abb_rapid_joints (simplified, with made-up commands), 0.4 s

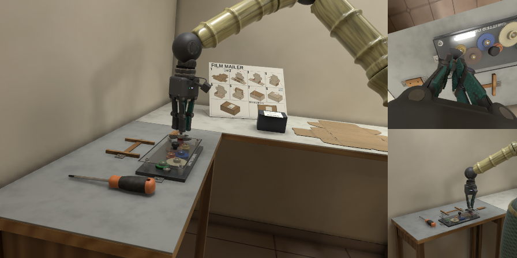R joints 144 30 23 105 -46 -58 69, 726 -269 82, -1 0 -100, 59 81 -1, 11. Torso joints 451. Base. Camera 624 589 293, 7 -97 -25, -99 -10 9
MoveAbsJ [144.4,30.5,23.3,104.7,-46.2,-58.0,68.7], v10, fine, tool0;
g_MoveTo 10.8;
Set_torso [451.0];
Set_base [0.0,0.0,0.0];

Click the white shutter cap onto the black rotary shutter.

MoveAbsJ [144.0,30.3,23.0,104.9,-46.4,-57.3,68.9], v20, fine, tool0;
g_MoveTo 0.0;
Set_base [-0.1,0.0,0.0];
